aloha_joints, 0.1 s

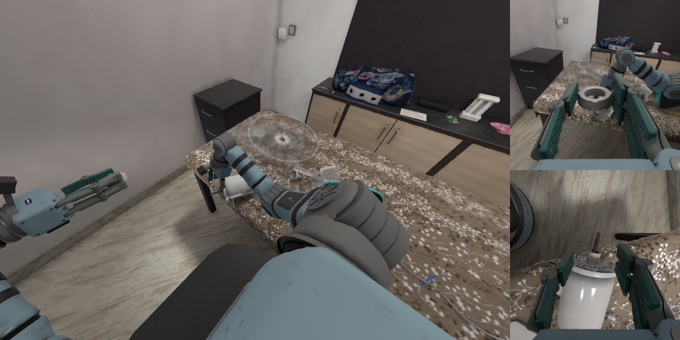R joints 29 20 89 28 -104 108, 478 -290 132, 25 13 -96, 94 -28 20, 58. L joints 47 -3 78 77 -91 130, 505 -31 385, 9 -98 -16, -99 -10 10, 45. Torso joints 283. Camera 71 -60 702, 43 -51 -74, -76 -65 0
[0.816, -0.045, 1.355, 1.343, -1.582, 2.277, 0.38, 0.507, 0.344, 1.558, 0.483, -1.811, 1.883, 0.48, 0.283]

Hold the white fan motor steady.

[0.816, -0.044, 1.357, 1.342, -1.582, 2.278, 0.30, 0.511, 0.326, 1.593, 0.372, -1.884, 1.926, 0.75, 0.283]
